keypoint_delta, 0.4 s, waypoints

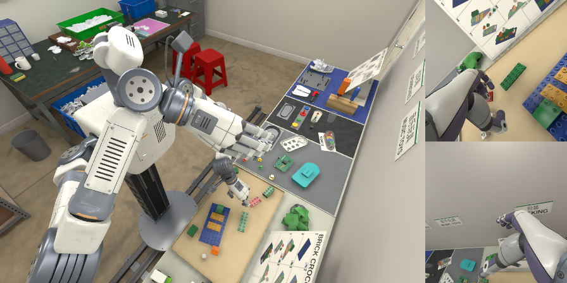R 72 327 321, 61 62 50, 66 -4 -75, 96, tips 15 -12 123, 21 106 124, 4 106 125, -13 107 122, -28 104 102. L 117 982 447, 1 100 3, -80 -1 60, 32, tips 16 -14 110, 16 -78 110, 7 -44 74, -10 -40 66, -21 -39 59. Base. Camera 1052, 0 77 64, 100 0 0

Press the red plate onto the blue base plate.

R500500500 L580509524516501497481500494t500488496i501511496m500500498r500500499l500500499 B500500500
